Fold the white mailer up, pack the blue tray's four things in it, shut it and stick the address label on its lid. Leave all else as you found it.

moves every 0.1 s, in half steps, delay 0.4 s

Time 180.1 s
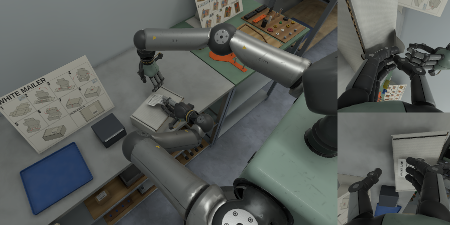C556 R474702422500600501582500443056t500463645i523536647m500536646r477536646e542614390 L496709401435535567471407520000t500507644i523501645m500494647r477502645e477650317

R506538497
R503526497
R503512497
hold
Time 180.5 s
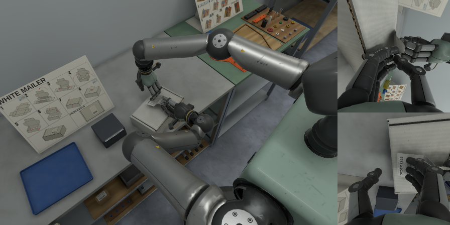C556 R473712419498600501582502443056t500463645i523536647m500536646r477536646e544619392 L496709401435535567471407521000t500507644i523501645m500494647r477502645e477650317

hold
R503514497 Lt500496499m500509496
R503520497m500501501r500501501 Lt500499500m500503499
R503522497 L500496497t500501500m500499500
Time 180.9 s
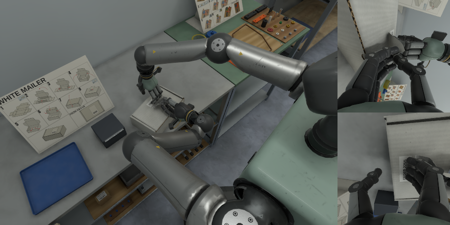C556 R473716419499600502582502442055t500463645i523536646m500536646r477535646e543622392 L496709401435535567471407521000t500508645i523501645m500494647r477502645e477651317

Ri500500501r500502501 Li500499500r500499500
Rr500503501 L500496500t500501499i500498500m500499499r500498500
Rm500502501 L501496499t500501499
L508490492t500503500i500496500m500497500r500496500
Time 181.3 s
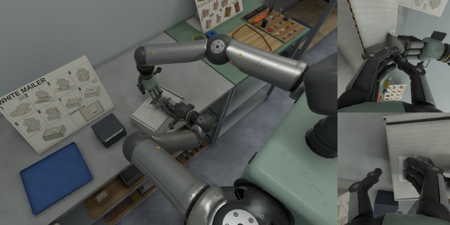C556 R474716419499600501581502442055t500463645i523536646m500535646r477535646e542623390 L496709400435535567471407521000t500508645i523501645m500493648r477502645e477651317

Ri500501501m500503501r500504501 L518486482t500507500i500490501m500495499r500490501
Rm500503502 L526476460500500494500t500510500i500486501m500495497r500486501
L524468436500500486500t500508500i500487501m500498496r500487501e477444497
Ri500495501r500499501 L492468415499498473500i500491501m500505495r500491501e434466442
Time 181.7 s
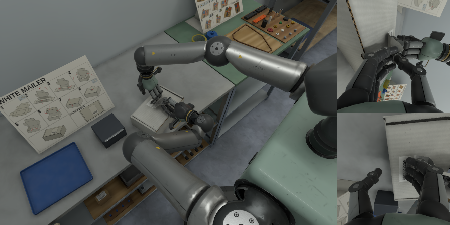C556 R474716419499600501581501442055t500463645i523535646m500535646r477534646e542623390 L496709400435535567471407521002t500509644i523500645m500489648r477500645e477649318

Ri500491501m500490501r500496501 L458472407499496462500t500502501m500512494e405508385
Rm500487501r500495501 L449476421499496465500m500514493e414540368
Rm500488500r500496500 L459486448500496475500m500509495e445562383
Ri500495500m500488500r500496500 L466492463501498479500m500506498
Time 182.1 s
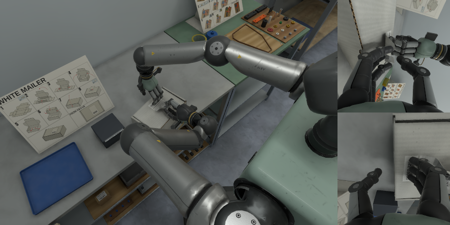C556 R474716418500600500581499442067t500463645i523543647m500547647r477542647e541623389 L499704392437539567465408520030t500518644i523486646m500470650r477486646e472640315

Ri500495500m500487499 L468492465501498482500
Ri500495500m500486499r500496500 L470492470501498487500m500501501
Rm500485499 Lm500500501
Ri500495500m500487499 L496500501m500499502
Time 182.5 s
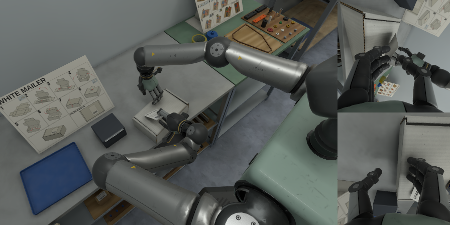C556 R474716418500600500581500442062t500463645i523538647m500542647r477538647e542623389 L490700376446553565444419519016t500519645i523483646m500486643r477484646e458652288

Rm500490499 Lm500498502
Ri500494500r500495500 Lm500497502
Rm500496500 Lm500498502
Rm500500501 Lm500498502
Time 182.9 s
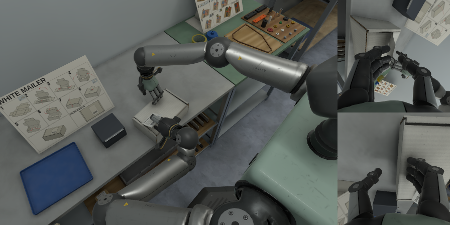C556 R475716418500600501581500442054t500463645i523537647m500534646r477538647e542623389 L485699371450557565438424518014t500519645i523483646m500487644r477484646e459663275

Ri500492501m500502501r500494501 Lm500498501
Rm500504501r500493501 Lm500499501
Rm500505501
Ri500491500m500507501r500492500 Lm500499500
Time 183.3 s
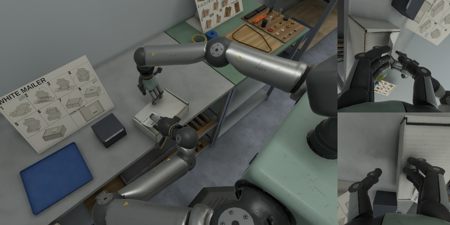C556 R474716418500600500581500442048t500463645i523538646m500528646r477538646e542623390 L484699372450557565438424518017t500519645i523483646m500484646r477483646e459663276

Rm500507501
Ri500490500m500508501r500491500 Lt500497499i500501500m500502499r500501500
Rm500508501 Lt500494499i500504500r500505500
Ri500489500m500508501r500490500 Lt500494500m500501500
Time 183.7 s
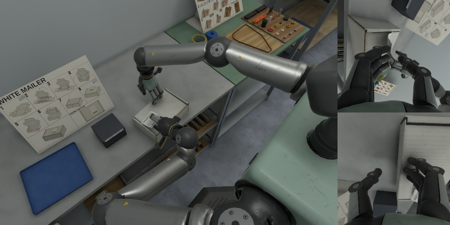C556 R474716419500600500581500442049t500463645i523538647m500530646r477538647e542623389 L484699372450557565438424518019t500519645i523483646m500483647r477483646e459663276

Rm500507501 Lt500495500i500504500r500505500
Rm500507501 Lt500495500i500505500r500505500
Ri500489500r500489500 Lt500495500r500505500
Ri500488500 Lt500495500i500505500r500505500
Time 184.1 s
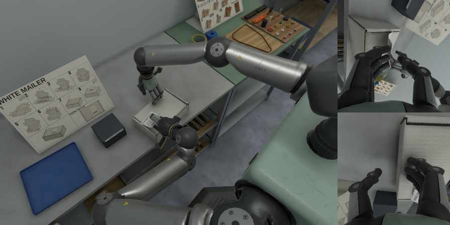C556 R474716418500600500581500442053t500463645i523538647m500533646r477538647e542623390 L485699372450557565438424518014t500516645i523485646m500484647r477486647e459663276

Lt500495500i500505500r500505500
Rr500489499 Lt500496500i500505500r500504500
Ri500488499 Lt500499499i500500499m500502499r500501499
Rm500504500 Lt500497498i500500499m500503499r500501499
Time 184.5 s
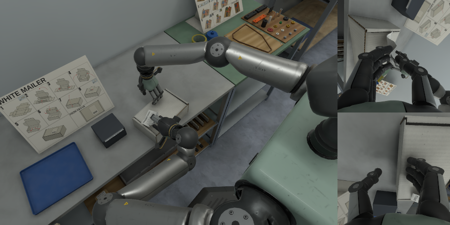C556 R474716418500600500581500442056t500463645i523537647m500536647r477538647e542623390 L485699372450557565438424518009t500510645i523490647m500484647r477491647e459663276

Rm500503500 Lt500494496i500501498m500505498r500502498
Rm500502500r500498500 Li500502499m500504499
Rm500502501r500499501 Lt500495498i500502499m500503499r500503499
Ri500487500m500501501r500501501 Lt500499500i500500501m500501500r500501500
